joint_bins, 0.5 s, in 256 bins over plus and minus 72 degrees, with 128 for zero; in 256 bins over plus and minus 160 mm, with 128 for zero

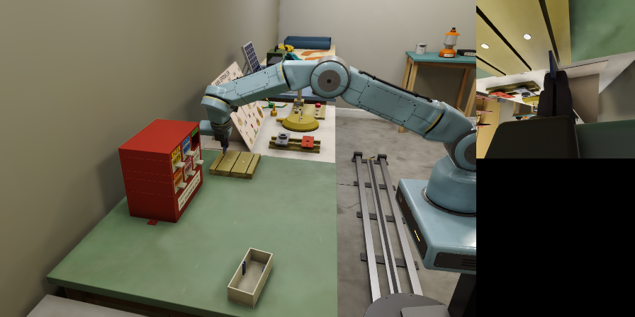R joints 6 63 1 50 -51 82 -105, 746 -142 67, -2 -42 -91, 100 -6 1, 1. Torso joints 504. Base. Camera 522 917 552, 15 -88 -45, -99 -16 -1

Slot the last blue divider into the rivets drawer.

117 104 134 176 126 98 142 0 128 128 128 128
